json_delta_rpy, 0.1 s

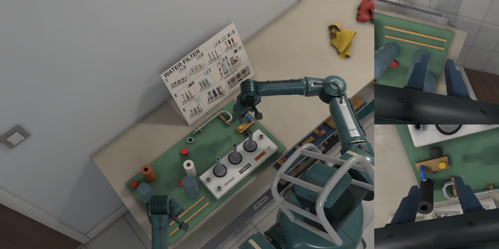R 532 -156 993, 8 0 -100, 0 100 0, 55. L 360 360 1063, 0 0 -100, 0 100 0, 28. Base. Camera -39 374 2393, 44 -20 -88, -62 -78 -13

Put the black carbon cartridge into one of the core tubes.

{"right": {"position": {"x": 20.4, "y": -11.4, "z": -6.5}, "rotation": {"roll": -0.3, "pitch": 1.5, "yaw": 0.0}}}
